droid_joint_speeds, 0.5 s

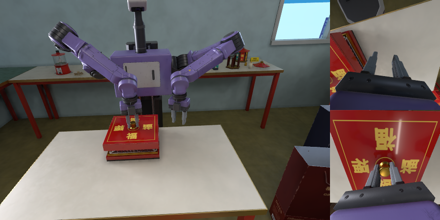R joints 138 16 48 121 -37 -62 80, 373 -49 119, 0 -1 -100, -17 99 -1, 29. L joints 139 50 41 137 -53 -76 65, 350 180 111, 0 0 -100, 45 90 0, 43. Torso joints 684. Base. Camera 1137 66 606, -88 5 -48, 7 100 -3

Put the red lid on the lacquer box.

[-0.02, -0.02, -0.01, 0.00, -0.02, 0.03, 0.01, 0.80, 0.00, 0.00, 0.00, 0.00, 0.00, 0.00, 0.00, 0.55, 0.000, 0.000, 0.000, 0.000]
